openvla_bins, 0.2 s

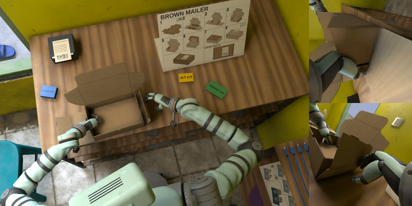R -13 6 1285, -49 25 84, -67 -72 -18, 33, tips 12 16 105, 18 62 106, 3 62 105. L -295 69 1322, -25 -34 91, -92 36 -11, 0, tips 8 -28 104, 17 -36 103, 4 -39 104. Base. Camera 1296, 2 -31 -95

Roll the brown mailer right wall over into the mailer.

112 128 123 149 107 89 106 128 128 128 128 128 128 128 128 128 128 128 128 128 128 128 0 128 128 128 128 128 128 128 128 128 128 128 128
